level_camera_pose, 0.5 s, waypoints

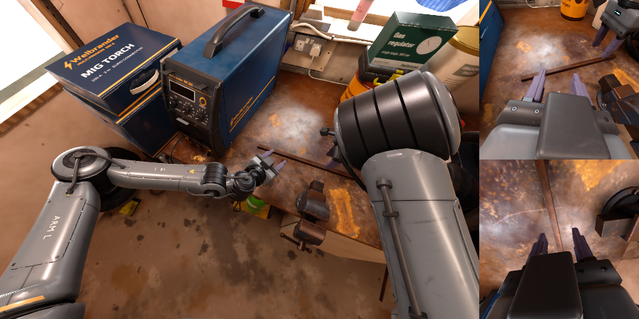R 368 581 294, 0 100 1, -37 0 -93, 51. L 136 527 274, 64 42 64, 68 8 -73, 50. Base. Camera 681, 0 89 46, 100 0 0
R592645323500600501463500407051 L534632318564542564568508427050 B500500500

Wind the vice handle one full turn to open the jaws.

R593637319500600500463500407051
